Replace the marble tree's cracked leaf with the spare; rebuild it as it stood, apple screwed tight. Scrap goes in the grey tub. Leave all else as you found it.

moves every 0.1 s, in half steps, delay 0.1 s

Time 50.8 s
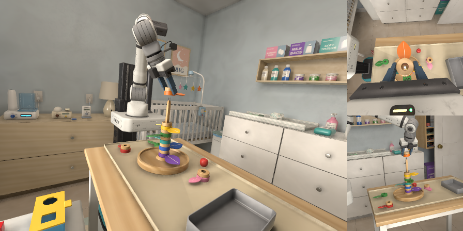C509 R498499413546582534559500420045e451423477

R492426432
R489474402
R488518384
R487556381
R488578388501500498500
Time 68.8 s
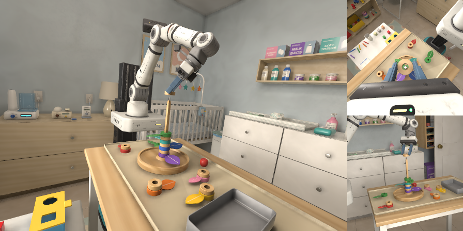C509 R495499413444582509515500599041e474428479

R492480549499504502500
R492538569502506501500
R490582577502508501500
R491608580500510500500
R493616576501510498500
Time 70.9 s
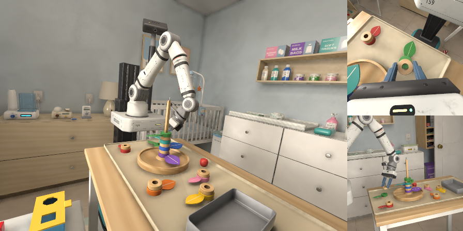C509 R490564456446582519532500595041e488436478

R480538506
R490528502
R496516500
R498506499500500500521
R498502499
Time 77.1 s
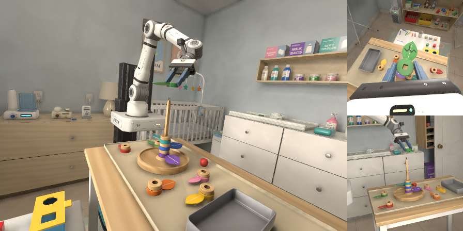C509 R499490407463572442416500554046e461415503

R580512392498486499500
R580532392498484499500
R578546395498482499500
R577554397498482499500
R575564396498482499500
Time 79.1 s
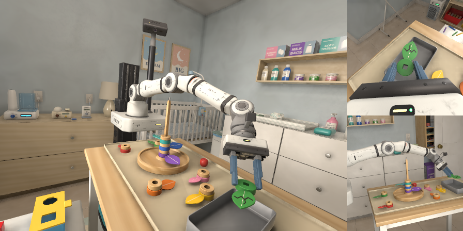C509 R551554339487572432402500518046e501490449

R497518501
R497536501
R497552501
R500552500
R499544502
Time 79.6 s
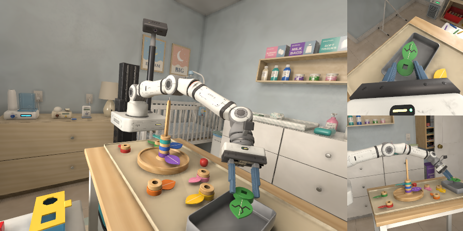C509 R551561339487572432402500519046e501493448

R498530499
R498516499
R498506499501500498510
hold
hold
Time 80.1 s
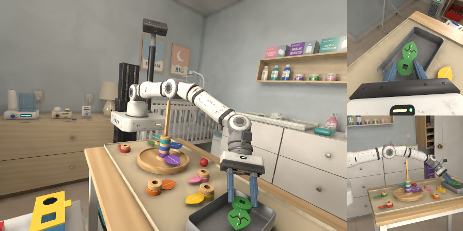C509 R551566339487572432402500518047e502497448

hold
R498502499
hold
hold
R495478515
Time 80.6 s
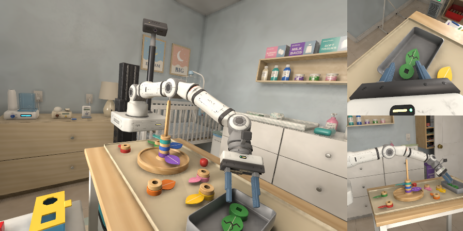C509 R551566339487572432402500518056e502497448

R491452533
R486420558
R478410576500506500506
R467408595500522500500
R454416607502540501500
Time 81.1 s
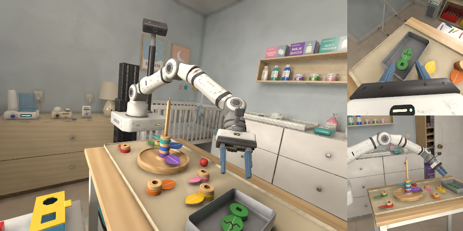C509 R548550352486572432402501521056e500474454

R440436618502560501500
R430456626502576501500
R425478633502584501500
R423494636502586501500
R419508639501588503500
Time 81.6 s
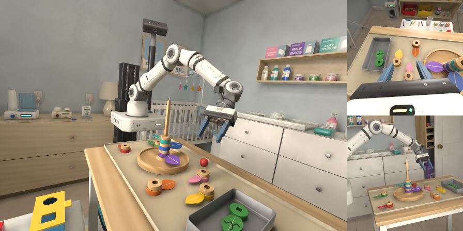C509 R531537384451572451430501572062e499453468

R419516639501588503500
R422524638502588501500
R425528637502588501500
R426534635504588502500
R428538634504586500500
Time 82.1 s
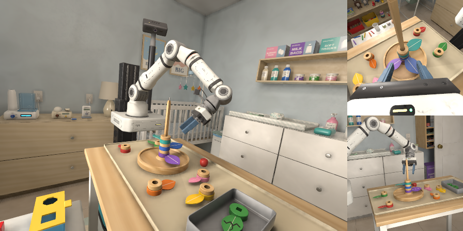C509 R512542419431572498499501600062e497447472

R428544630503578499500
R429550623502566501500
R428562612502546501500
R429570595503526499500
R439566569501512498500
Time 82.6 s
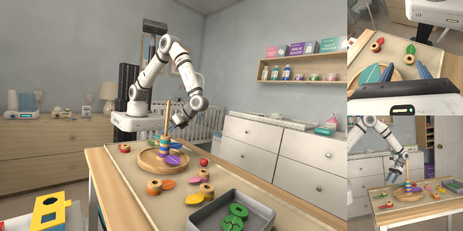C509 R493555450440572535551500586062e489441472

R454554541
R476534518
hold
hold
hold
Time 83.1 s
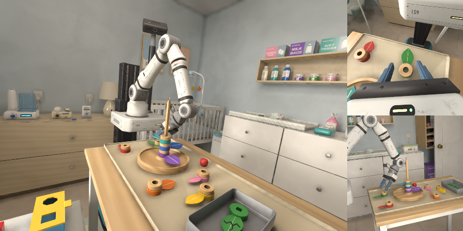C509 R486564458442572538554500584062e488442470

hold
R500528500
R500552500
R499560497
R499548497
R498528499
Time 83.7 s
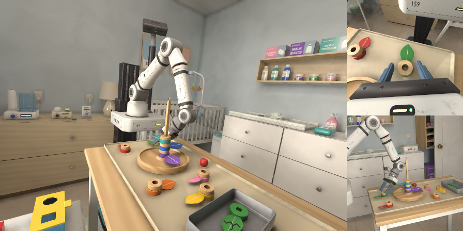C509 R486572458442572538554500584062e491447467

hold
hold
R498500499500500500460
R498502499500500500460
R498502499500500500460
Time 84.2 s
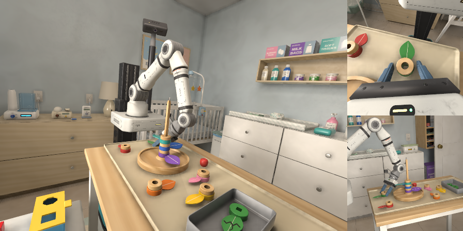C509 R486575458442572538554500584059e492449465

R498502499500500500460
R498502499500500500460
R500502500500500500490
R500502500500500500490
R498502499500500500490
hold
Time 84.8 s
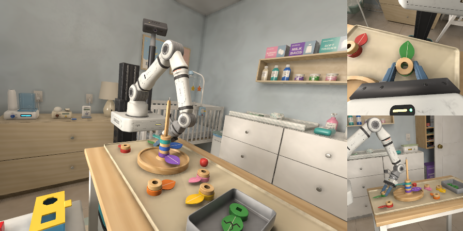C509 R486575458442572538554500584046e492450465

hold
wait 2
R498476499
R498444499500496500500
R497408496500486500500
R496384494502474501500
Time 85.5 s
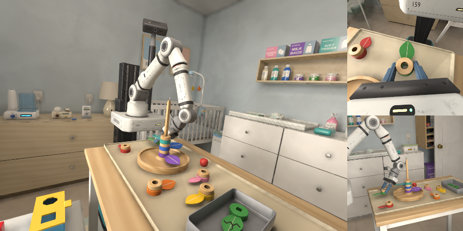C509 R486567458441572536552500585046e490446468

R497370488502456501500
R497366483500442500500
R497364479500434500500
R499364473499432502500
R502366468499430502500
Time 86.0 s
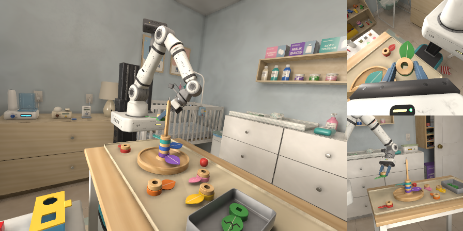C509 R486533454432573507509500600046e479425489

R507370461499430502500
R512376450500432500500
R517390435500434500500
R526426413499440502500
R530464395499446502500
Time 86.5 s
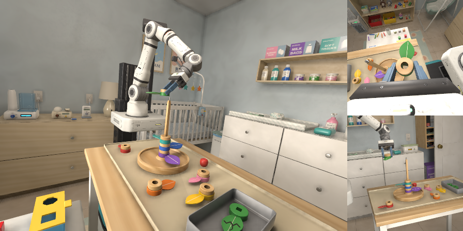C509 R489502441440573466451500587046e461413509

R533492378500456500500
R528502374500468500500
R516508395498482499500
R506514426
R497512463
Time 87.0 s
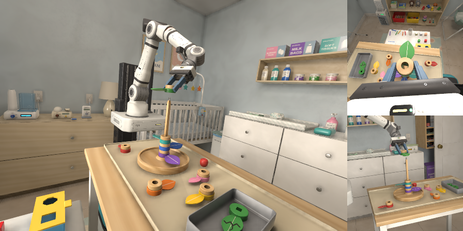C509 R496499414452572450428500569046e464416502

hold
R499504497
hold
R498506499
R498518499
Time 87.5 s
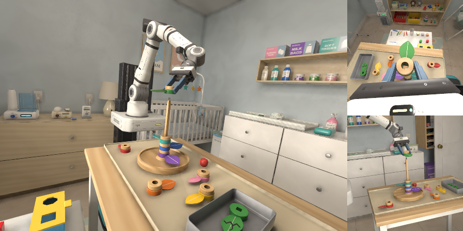C509 R496500411452572450428500569046e465417499

R498532499
R498540499
R498542499
R498544499
R498548499
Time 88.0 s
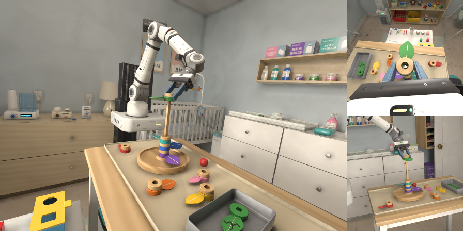C509 R495509411452572450428500569046e467418497

R498564499
R498584499
R498594499
R498596499
R497592501
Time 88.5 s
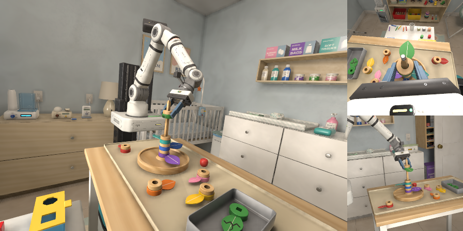C509 R495528411452572450428500569046e474423490

R497586501
R500566500
R500544500
R498522499
R497510501503500499516
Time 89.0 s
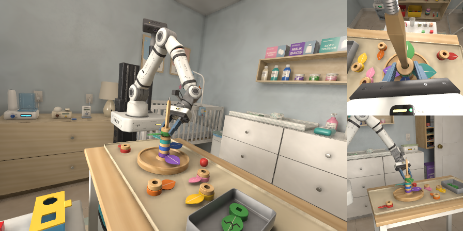C509 R496545411452572450428500569046e482430482

R498502499
R498500499500500500500
hold
hold
hold
R512488512
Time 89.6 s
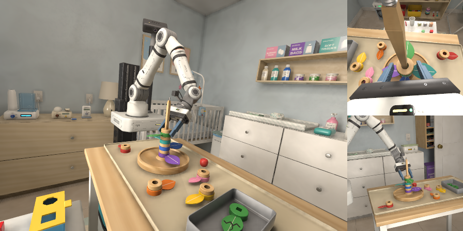C509 R496545411452572450428500569062e482431481

R530470525
R556452531501498498500
R574448521503496499500
R577468483505490498500
R570494440506486496500
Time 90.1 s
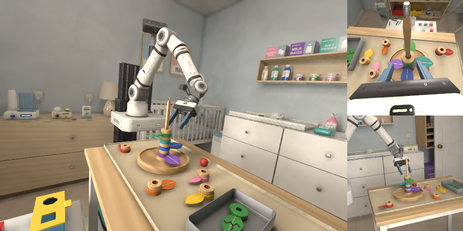C509 R506536416453573450427500568062e483428488

R558522404507482494500
R554538390508480493500
R550552389508478493500
R549562391508478493500
R544572392508478493500
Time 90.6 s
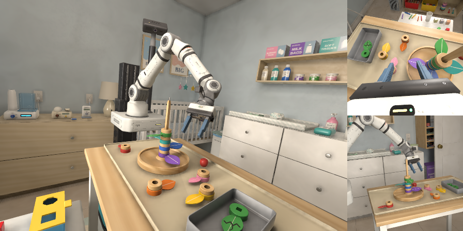C509 R522541395464578449417499556062e490439476

R538576394507478494500
R530574393504484495500
R522568396502490496500
R514556414
R507540439
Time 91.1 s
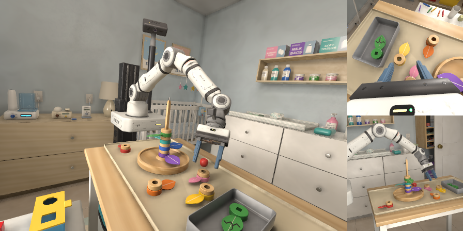C509 R532558368475582449410499544062e496461458

R502520468
R498508486
hold
hold
R497528501
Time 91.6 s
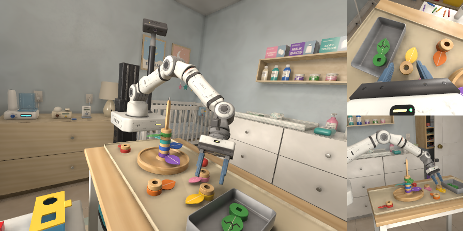C509 R533563359475582448410500543062e496471453

R497554501
R497564501
R498550499
R498528499
R498512499
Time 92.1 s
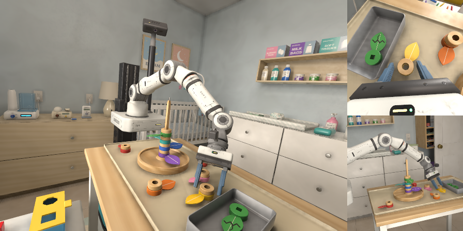C509 R533574359475582448410500543062e498477451

hold
R497502501501500498460
R498502499501500498460
R498500499500500500460
R498502499500500500460
